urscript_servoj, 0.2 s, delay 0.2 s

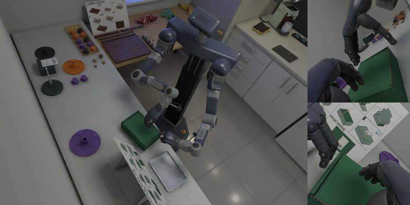R joints -2 60 -68 89 17 -102 76, 498 63 141, 5 0 -100, 99 -12 5, 96, tips 15 -11 123, 21 106 124, 4 106 125, -13 106 122, -27 101 104. L joints 36 47 -33 58 92 -95 -82, 544 173 116, 5 -51 -86, -11 85 -52, 40, tips 15 -18 124, 24 -74 126, 6 -71 125, -10 -40 66, -21 -39 59. Torso joints 633. Base. Camera 1215 357 1334, -56 -26 -79, -60 78 16
servoj([-0.0344, 1.0451, -1.1818, 1.5612, 0.2915, -1.7781, 1.3214]) # right
rq_move(0) # right
set_thumb([0.015, -0.011, 0.123]) # right
set_index([0.021, 0.106, 0.124]) # right
set_middle([0.004, 0.106, 0.125]) # right
set_ring([-0.013, 0.106, 0.122]) # right
set_little([-0.027, 0.101, 0.104]) # right
servoj([0.6344, 0.8129, -0.5836, 1.0082, 1.6116, -1.6512, -1.4344]) # left
rq_move(149) # left
set_thumb([0.015, -0.018, 0.124]) # left
set_index([0.024, -0.074, 0.126]) # left
set_middle([0.006, -0.071, 0.125]) # left
set_ring([-0.010, -0.040, 0.066]) # left
set_little([-0.021, -0.039, 0.059]) # left
set_torso([0.633])
set_base([0.000, 0.000, 0.0000])

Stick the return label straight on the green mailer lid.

servoj([0.3235, 0.9632, -1.3043, 1.8591, 0.2004, -1.7246, 1.2075]) # right
set_thumb([0.015, -0.012, 0.123]) # right
set_middle([0.004, 0.107, 0.125]) # right
set_ring([-0.013, 0.107, 0.121]) # right
set_little([-0.028, 0.104, 0.102]) # right
servoj([0.7638, 0.7492, -0.6518, 1.3610, 1.4451, -1.5505, -1.0687]) # left
rq_move(195) # left
set_thumb([0.015, -0.027, 0.124]) # left
set_index([0.024, -0.064, 0.126]) # left
set_middle([0.006, -0.064, 0.125]) # left
set_ring([-0.010, -0.040, 0.065]) # left
set_torso([0.634])
set_base([0.000, 0.000, 0.0002])
